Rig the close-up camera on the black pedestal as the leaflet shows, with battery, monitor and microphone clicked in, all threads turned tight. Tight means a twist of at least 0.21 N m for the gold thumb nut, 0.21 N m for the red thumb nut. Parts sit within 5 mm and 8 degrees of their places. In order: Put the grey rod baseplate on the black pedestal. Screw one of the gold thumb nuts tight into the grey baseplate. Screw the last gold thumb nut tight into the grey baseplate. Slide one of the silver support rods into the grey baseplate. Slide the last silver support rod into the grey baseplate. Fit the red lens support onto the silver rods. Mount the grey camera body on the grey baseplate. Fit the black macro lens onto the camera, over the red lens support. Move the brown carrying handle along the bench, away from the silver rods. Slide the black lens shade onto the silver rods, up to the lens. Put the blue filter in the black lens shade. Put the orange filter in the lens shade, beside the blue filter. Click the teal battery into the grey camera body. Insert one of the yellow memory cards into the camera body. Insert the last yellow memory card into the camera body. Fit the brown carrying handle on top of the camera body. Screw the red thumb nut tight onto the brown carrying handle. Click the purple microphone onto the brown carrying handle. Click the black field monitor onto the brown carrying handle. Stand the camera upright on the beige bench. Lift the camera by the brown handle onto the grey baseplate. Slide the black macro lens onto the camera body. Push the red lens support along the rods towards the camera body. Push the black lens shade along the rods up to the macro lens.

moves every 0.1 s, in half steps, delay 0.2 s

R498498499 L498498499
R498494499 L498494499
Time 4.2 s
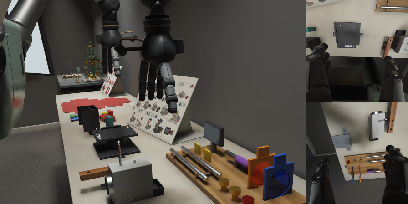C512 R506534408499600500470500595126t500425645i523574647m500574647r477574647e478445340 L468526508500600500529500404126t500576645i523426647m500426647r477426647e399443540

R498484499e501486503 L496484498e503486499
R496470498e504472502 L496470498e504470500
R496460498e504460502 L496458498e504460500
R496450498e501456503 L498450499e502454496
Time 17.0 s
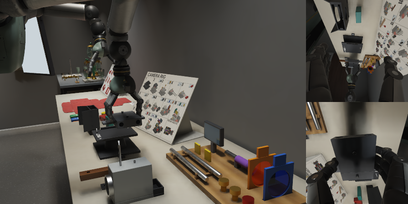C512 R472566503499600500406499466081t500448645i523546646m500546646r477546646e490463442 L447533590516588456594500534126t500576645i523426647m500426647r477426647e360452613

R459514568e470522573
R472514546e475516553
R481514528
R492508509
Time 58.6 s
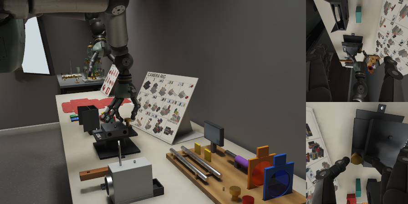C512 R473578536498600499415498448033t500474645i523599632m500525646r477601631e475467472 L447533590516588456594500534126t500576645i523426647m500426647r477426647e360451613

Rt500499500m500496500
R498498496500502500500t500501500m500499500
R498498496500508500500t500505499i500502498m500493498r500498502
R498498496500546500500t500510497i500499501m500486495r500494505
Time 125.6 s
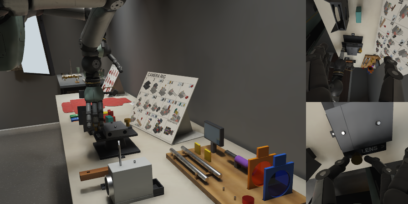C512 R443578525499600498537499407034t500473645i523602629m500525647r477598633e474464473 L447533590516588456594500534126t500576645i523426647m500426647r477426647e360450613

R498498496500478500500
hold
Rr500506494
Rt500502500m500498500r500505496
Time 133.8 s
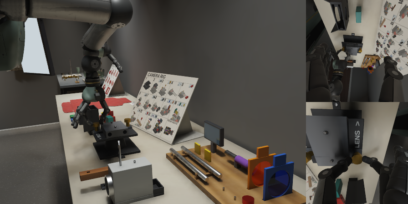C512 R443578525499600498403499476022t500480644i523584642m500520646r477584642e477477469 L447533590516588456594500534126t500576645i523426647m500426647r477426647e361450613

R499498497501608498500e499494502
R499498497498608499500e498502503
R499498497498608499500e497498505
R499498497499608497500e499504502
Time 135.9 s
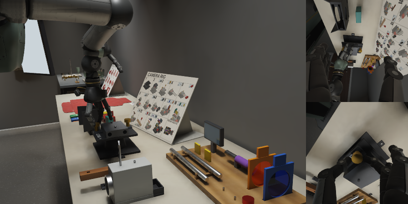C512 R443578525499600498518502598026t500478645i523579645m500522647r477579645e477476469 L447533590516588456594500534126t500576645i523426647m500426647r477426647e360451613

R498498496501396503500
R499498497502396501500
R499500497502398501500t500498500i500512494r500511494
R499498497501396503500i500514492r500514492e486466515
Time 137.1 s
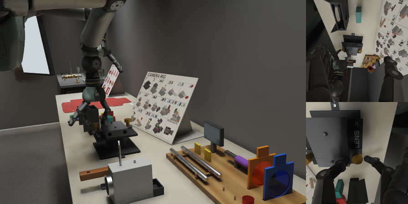C512 R443577525498600498423497436033t500474645i523603629m500524647r477599632e474463473 L447533590516588456594500534126t500576645i523426647m500426647r477426647e361450613

R498500496500478500500
hold
R499498497
hold
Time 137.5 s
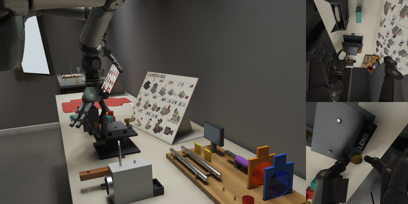C512 R443578525498600498436497423033t500474645i523603629m500524647r477599633e474463474 L447533590516588456594500534126t500576645i523426647m500426647r477426647e360450613

hold
Rt500503500m500496500
R498498496500502500500t500505500m500495500
Rm500495500
Rt500505500m500496500
R498498496501502498500t500502499m500496499
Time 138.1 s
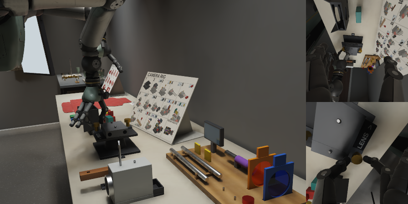C512 R443578525498600498435497424026t500477645i523603629m500521647r477599633e474463473 L447533590516588456594500534126t500576645i523426647m500426647r477426647e360450613

R498498496501510498500t500506498i500497502m500489496r500502499
R499500497500544500500t500511496i500494505m500483493r500498502
R499500497500582500500i500494505r500495504
R499498497499600497500t500512496i500494505m500483494r500493505
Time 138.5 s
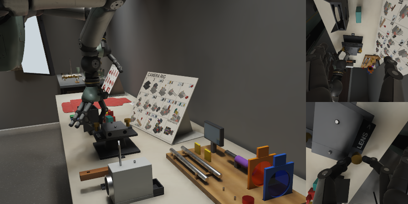C512 R443578525499600498425498434023t500478645i523600632m500519646r477599633e474464473 L447533590516588456594500534126t500576645i523426647m500426647r477426647e360450613

R499498497499602497500i500494505r500493505
R499498497499604497500i500493505r500494504
R499498497499600497500i500493505r500493504e503528495
R499498497499602497500
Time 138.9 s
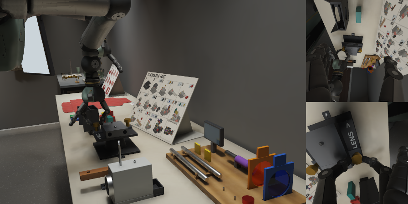C512 R443578525499600498401499514023t500479645i523592638m500519646r477590639e477473470 L447533590516588456594500534126t500576645i523426647m500426647r477426647e360450613

R499498497501602498500i500495503r500494503e503522495
R500498496501602498500i500497502r500494503e501504498
R500498496498602499500r500494503
R500498496498602499500i500498501m500482493r500494503e497500505
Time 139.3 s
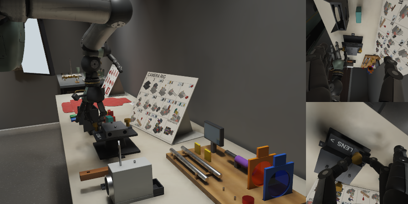C512 R442578525499600498432500573023t500479644i523587641m500519646r477584642e478476469 L447533590516588456594500534126t500576645i523426647m500426647r477426647e360450613

R500500496499604497500t500510497i500499500e498498503
R500500496499602497500e498494503
R500498496499604497500i500498501e499504502
R500498496499602497500i500496502
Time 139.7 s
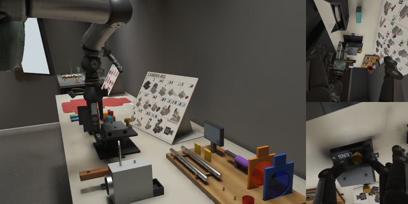C512 R442578525499600498503502600022t500480644i523585642m500520646r477578645e477476469 L447533590516588456594500534126t500576645i523426647m500426647r477426647e361450613

R500500496499598497500e500524496
R501500494500560500500
R501498494500522500500i500498501
hold
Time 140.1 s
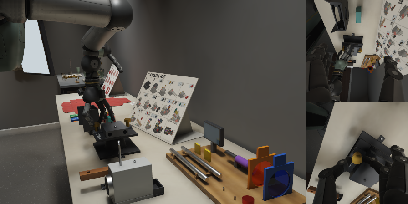C512 R442578525498600498562502578022t500480645i523582644m500519646r477578645e478480468 L447533590516588456594500534126t500576645i523426647m500426647r477426647e360450613

hold
R499498497500500500500
hold
hold
hold
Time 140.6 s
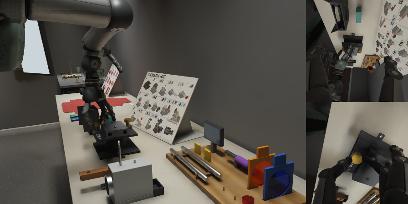C512 R442577525498600498565503576022t500479645i523580644m500519646r477578645e478480468 L447533590516588456594500534126t500576645i523426647m500426647r477426647e360450613

R499498497500500500500
hold
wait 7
R500498496500498500500t500506498i500499500m500490497
R500500493501490498500t500501500i500499500m500499500
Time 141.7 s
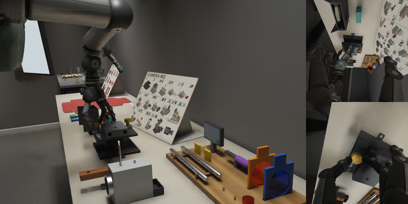C512 R442577525498600498564503576022t500479645i523580644m500519646r477578645e478480468 L447533590516588456594500534126t500576645i523426647m500426647r477426647e360450613

R500500493501454498500t500499500i500501500m500501500
R501500494500416500500i500501500
R499498497501398503500t500499500m500500499e494468513
R497498498501394503500t500498500
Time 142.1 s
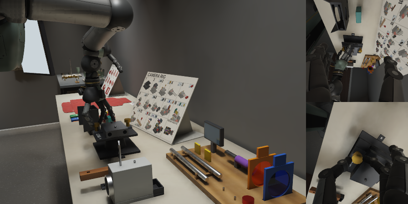C512 R443578525499600498536502593026t500478645i523581644m500522647r477578645e478478468 L447533590516588456594500534126t500576645i523426647m500426647r477426647e360450613

R497498498501396503500t500495500m500503500
R497498498501398503500t500496500m500503500
R499498497502394501500e493464512
R499498497502396501500i500509495r500510495
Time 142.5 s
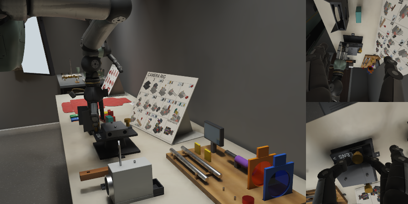C512 R443578525499600498467502594030t500476645i523581644m500523647r477578645e476471471 L447533590516588456594500534126t500576645i523426647m500426647r477426647e360450613

R499498497501398503500t500499500i500515490r500514492
R499498497501398503500i500516489r500517489
R499498497502396501500i500513490r500513491e493484508
R499498497502394501500i500509493r500511492e499498502
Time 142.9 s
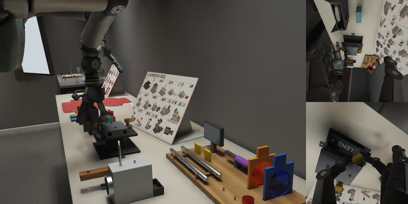C512 R443578525499600498406499535034t500474645i523593637m500525647r477590638e474464473 L447533590516588456594500534126t500576645i523426647m500426647r477426647e360451613

R498500496501394503500e499502502
R499500497501398503500i500503497r500505496e499502502
R498498499502398501500e494498506
R498498499502396501500i500501499e499502502
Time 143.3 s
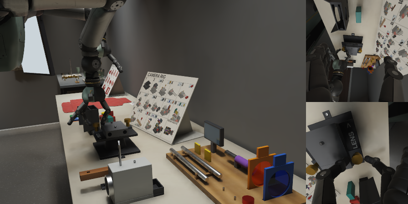C512 R443578525498600498406498466034t500474645i523601630m500525647r477601631e474463473 L447533590516588456594500534126t500576645i523426647m500426647r477426647e360450613

R498498496502394501500e499502502
R499498497502394501500e499504502
R499500497500394500500e498500503
R499498497502394501500e495500504
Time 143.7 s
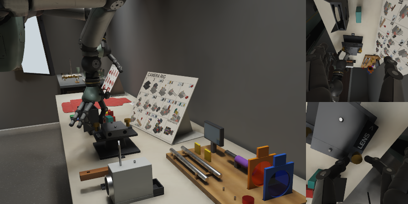C512 R443578525499600498458498409034t500474645i523602629m500525647r477602629e474463473 L447533590516588456594500534126t500576645i523426647m500426647r477426647e360450613

R499498497501396503500e500504500
R499498497501404503500e499502502
R498498496500440500500
hold
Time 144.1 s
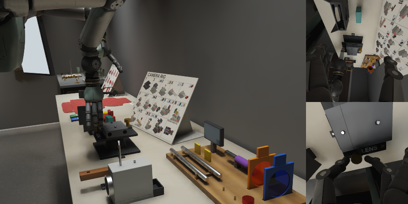C512 R443578525498600498542499409034t500474645i523602629m500525647r477602629e474463473 L447533590516588456594500534126t500576645i523426647m500426647r477426647e360450613

hold
R499498497502500501500
hold
R499498497
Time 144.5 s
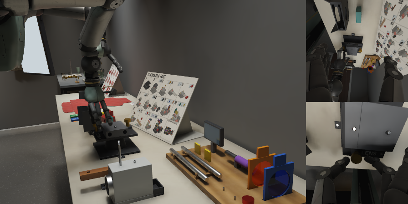C512 R443578525499600498551499414034t500474645i523602629m500525647r477602629e474462474 L447533590516588456594500534126t500576645i523426647m500426647r477426647e360450613

Rt500502500m500498500
R498498499t500505500m500495500
R500498500500502500500
Rt500505500m500495500
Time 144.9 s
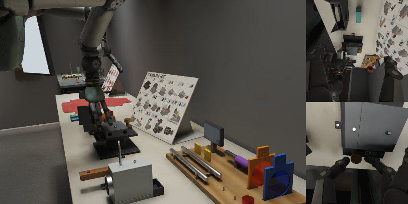C512 R443578525498600498551499414033t500474645i523602629m500524647r477602629e474462473 L447533590516588456594500534126t500576645i523426647m500426647r477426647e360450613

Rt500501500m500498500
Rt500505498i500498502m500493497r500499501
R499500495501510498500t500509497i500495504m500486495r500495504
R498500496499546497500t500512496i500494505m500483494r500494505
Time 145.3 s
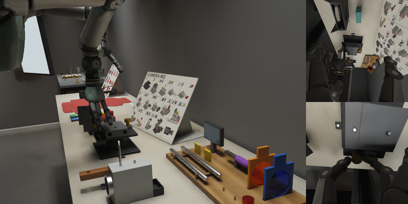C512 R443578525498600498550499413025t500478645i523602629m500520647r477602629e474462473 L447533590516588456594500534126t500576645i523426647m500426647r477426647e360450613

R499498497498582499500t500511496i500494505m500485494r500494505
R499498497500600500500t500512496i500494505m500484495r500494505
R499498497499604497500i500493505m500484494r500494505
R499498497499602497500i500493505r500493505
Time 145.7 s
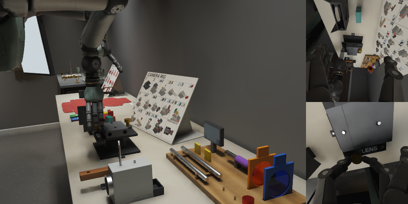C512 R443578525498600498499498400023t500479645i523596635m500519646r477596635e476468471 L447533590516588456594500534126t500576645i523426647m500426647r477426647e360450613

R499498497499602497500i500493504
R499498497499606497500i500493504
R499498497499604497500i500493504r500497502e502522492
R499498497499604497500i500493504r500497502e499506502
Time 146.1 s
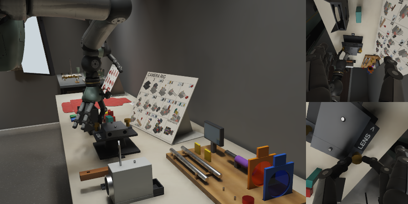C512 R443578525499600498429498430023t500479645i523587640m500519646r477589640e477476469 L447533590516588456594500534126t500576645i523426647m500426647r477426647e360450613

R499498497499602497500i500493503e499508502
R499498497501604498500e500500500
R499500497501604498500e498496503
R499500497498604499500e496494507
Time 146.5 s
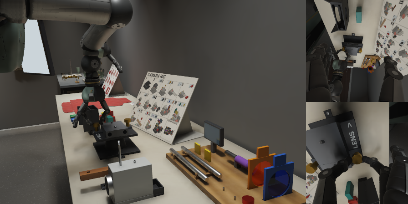C512 R443577525499600498400499501022t500480644i523579644m500519646r477586642e478477468 L447532590516588456594500534126t500576645i523426647m500426647r477426647e360450613

R501500498498606499500e498502503
R500500500501606498500e500498500
R501502498501606498500t500506498m500486495r500501499e500506500
R502504497499606497500t500501500i500503499m500495499r500503498e498504503
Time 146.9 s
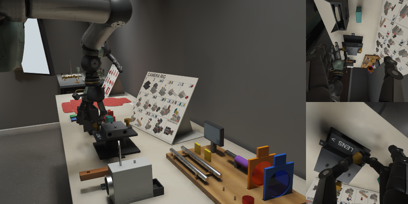C512 R442577525499600498430500571018t500482644i523578644m500517645r477586642e478476469 L447533590516588456594500534126t500576645i523426647m500426647r477426647e360451613

R503508495498604499500t500500501i500507497m500496500r500504497e497506505
R502508492498604499500t500500501i500507497m500495500r500502498e498504503
R500508493498606499500t500501500m500493499r500501499e498506503
R500508493499606497500t500502500m500492498r500498501e499522497
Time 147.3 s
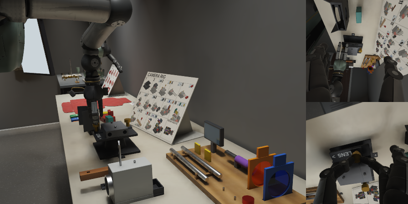C512 R443576526499600498501502600012t500485643i523584642m500514644r477589640e478476469 L447533590516588456594500534126t500576645i523426647m500426647r477426647e361450613

R500508493499596497500t500503499i500499500m500491497r500496502e499528497
R498508492498560499500t500504499i500498501m500490497r500495503
R497508493t500505498i500496502m500489496r500495503
R499498497500498500500i500496502r500494503 L498498499
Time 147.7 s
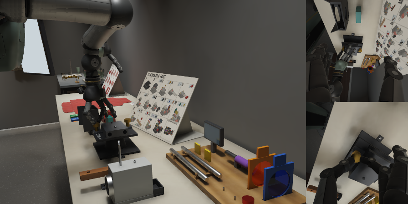C512 R443576526499600498562502579011t500485643i523584642m500514644r477586641e478479468 L447533590516588456594500534126t500576645i523426647m500426647r477426647e361451613

Ri500496502
L498498496
Ri500497501r500497501
hold
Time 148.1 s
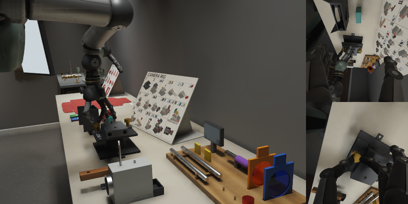C512 R443576526499600498561502579011t500485643i523579644m500513644r477580644e478479468 L447533590516588456594500534126t500576645i523426647m500426647r477426647e360451613

hold
Rt500503499i500503499m500492497r500503499
R498500496500498500500t500496501i500514493m500501500r500514493
R498500496500468500500t500490502i500519489m500510502r500517490
R498502496502424501500t500488502i500517489m500512502r500520486
R498504496502398501500t500488502i500513491m500511502r500512491e496474511
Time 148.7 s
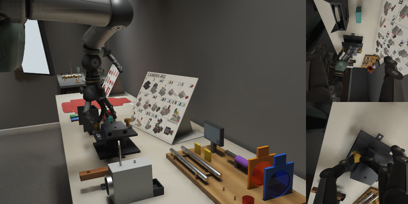C512 R443576526499600498547502588019t500481644i523592637m500517645r477591638e478478468 L447533590516588456594500534126t500576645i523426647m500426647r477426647e360451613

R498502496502390501500t500490501i500508493r500508493
R498500496502392501500t500497500m500502500
R497500498502392501500i500502498r500502498e493466512
R498502496502390501500t500502500i500502498
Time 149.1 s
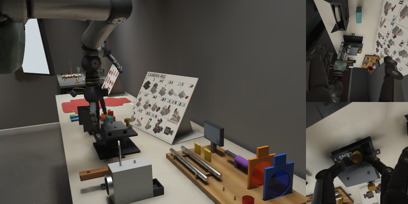C512 R443577525499600499478501597036t500472645i523600632m500525647r477601630e477472469 L447533590516588456594500534126t500576645i523426647m500426647r477426647e360452613

R498502496503392499500
R498504496503424499500
R499504497500468500500e492490509
Ri500503498
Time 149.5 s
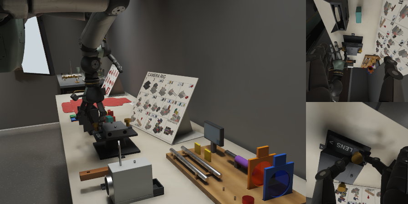C512 R443578525499600500418499557035t500473645i523599633m500525646r477603629e476466471 L447533590516588456594500534126t500576645i523426647m500426647r477426647e360451613

hold
Ri500504496
hold
Ri500502498
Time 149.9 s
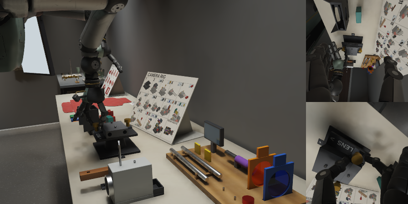C512 R443578525499600500417500555034t500473645i523601631m500525646r477603629e475465472 L447533590516588456594500534126t500576645i523426647m500426647r477426647e360451613

Rt500504500m500496500
R497500498m500493500
Rt500505500m500496500
R497500498500502500500t500505500m500496500
R499498497500508500500t500501500
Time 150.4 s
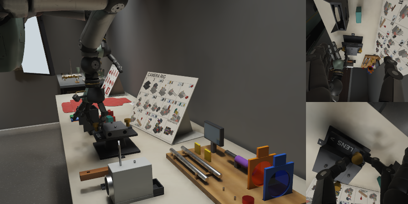C512 R442578525499600500417499555028t500476645i523603629m500521646r477603629e475466472 L447533590516588456594500534126t500576645i523426647m500426647r477426647e360451613

R498498496502514501500t500518493i500496503m500472488r500498502
R498500496502516501500t500533482i500494505m500453469r500496504
R499500497500516500500t500541474i500494505m500446455r500494505
R499498497500518500500i500494505r500494505
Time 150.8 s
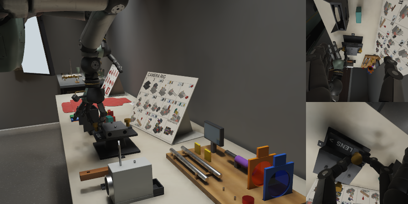C512 R442579525499600500421499561022t500478645i523601630m500518646r477602630e476467472 L447533590516588456594500534126t500576645i523426647m500426647r477426647e360451613

R498496496500518500500t500540475i500494505r500494505
R498496496500518500500i500493505r500494505
R498496496500518500500i500493504m500446455r500493505
R498496496499516497500i500493504r500493504
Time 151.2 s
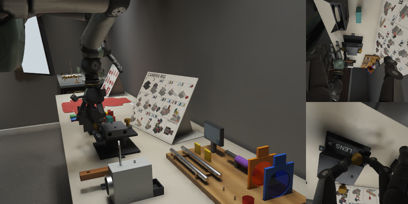C512 R442579525498600500429499571020t500480644i523594636m500518646r477595635e476468471 L447533590516588456594500534126t500576645i523426647m500426647r477426647e360451613

R498496496499512497500i500493504r500494504
R498496496500508500500i500493504r500494504
R498496496500506500500i500493504r500493504
R498496496500508500500i500493503r500497502
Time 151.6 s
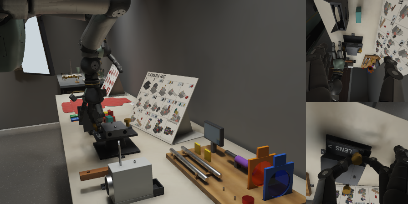C512 R442579525499600500437499577020t500480644i523585641m500518646r477588640e476469471 L447533590516588456594500534126t500576645i523426647m500426647r477426647e360451613

R498496496500508500500
R498496496500508500500r500499500
R498496496498508499500r500500499
R498496496498508499500
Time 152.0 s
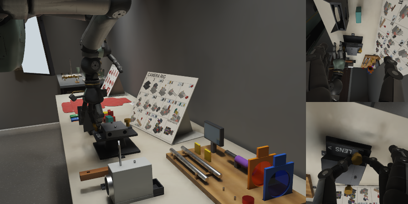C512 R442579525499600500440499580020t500480644i523578645m500518646r477584643e477470470 L447533590516588456594500534126t500576645i523426647m500426647r477426647e360451613

R498496496500508500500r500498501
R498496496500508500500r500495502
hold
R498496496501508498500
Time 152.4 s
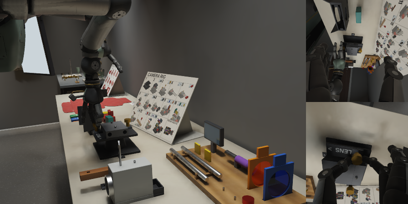C512 R442579525498600500444499583020t500480644i523577645m500518646r477582643e477470470 L447533590516588456594500534126t500576645i523426647m500426647r477426647e360451613

R498496496501508498500
R498496496498508499500
R498496496498508499500
R498496496500508500500
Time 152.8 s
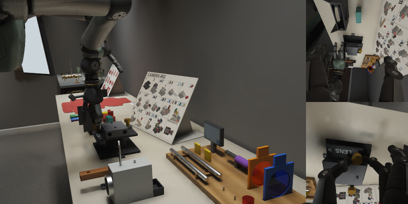C512 R442579525499600500447499585020t500480644i523577645m500518646r477578645e477471470 L447533590516588456594500534126t500576645i523426647m500426647r477426647e360451613

R498496496500508500500
R498496496500508500500
R498496496500508500500
R499496497500508500500
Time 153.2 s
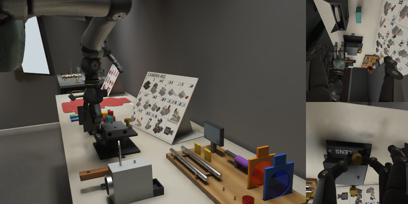C512 R442579525499600500451499587020t500480644i523577645m500518646r477578645e477471470 L447533590516588456594500534126t500576645i523426647m500426647r477426647e360451613

R499496497498508499500
R498496496498508499500
R498496496501508498500
R499496497501508498500
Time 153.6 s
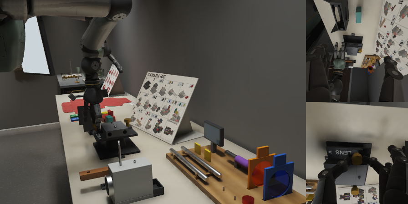C512 R442579525499600500455500589020t500480644i523577645m500518646r477578645e477472470 L447533590516588456594500534126t500576645i523426647m500426647r477426647e360451613

R499496497500510500500
hold
R499498497498508499500e495496509
R499498497498508499500
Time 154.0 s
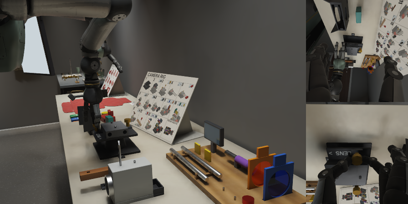C512 R442579525499600500459499591020t500480644i523577645m500518646r477578645e477472469 L447533590516588456594500534126t500576645i523426647m500426647r477426647e360451613

R501496498500508500500
R501496498500512500500
R501498498501518498500
R501498498501516498500
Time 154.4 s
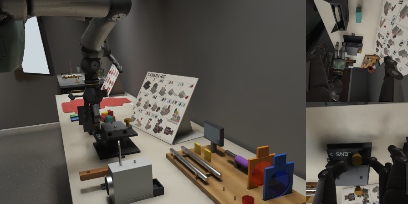C512 R442579525498600500463500593020t500480644i523577645m500518646r477578645e477472470 L447533590516588456594500534126t500576645i523426647m500426647r477426647e360451613

R501496498500512500500
R501498498500510500500
R501498498500508500500
R501496498500508500500
